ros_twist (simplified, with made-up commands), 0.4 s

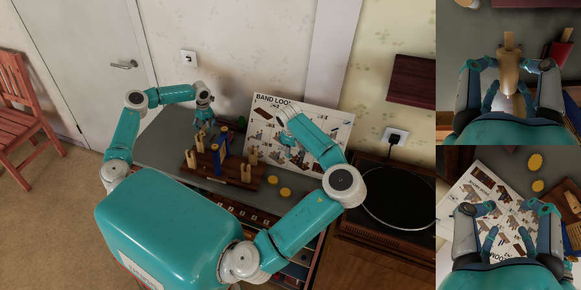R 535 -159 242, 33 -1 -95, -5 100 -3, 58, tips 0 -36 123, 36 0 123, 0 36 123, -36 0 123. L 583 315 74, 0 0 -100, 82 -57 0, 47, tips 0 31 122, 29 0 122, 0 -30 122, -31 0 122. Base. Camera -251 -472 1125, 52 46 -72, 59 -80 -8

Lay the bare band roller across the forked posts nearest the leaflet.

right_twist: {linear: {x: 0.000, y: 0.000, z: 0.000}, angular: {x: 0.00, y: 0.00, z: 0.00}}
right_gripper: {position: 0.058}
right_thumb: {thumb_x: 0.000, thumb_y: 0.000, thumb_z: 0.000}
right_index: {index_x: 0.000, index_y: 0.000, index_z: 0.000}
right_middle: {middle_x: 0.000, middle_y: 0.000, middle_z: 0.000}
right_ring: {ring_x: 0.000, ring_y: 0.000, ring_z: 0.000}
left_twist: {linear: {x: -0.016, y: -0.048, z: 0.238}, angular: {x: 0.01, y: -0.01, z: 0.03}}
left_gripper: {position: 0.033}
left_thumb: {thumb_x: 0.000, thumb_y: 0.000, thumb_z: 0.000}
left_index: {index_x: 0.000, index_y: 0.000, index_z: 0.000}
left_middle: {middle_x: 0.000, middle_y: 0.000, middle_z: 0.000}
left_ring: {ring_x: 0.000, ring_y: 0.000, ring_z: 0.000}
cmd_vel: {linear: {x: 0.000, y: 0.000}, angular: {z: 0.000}}
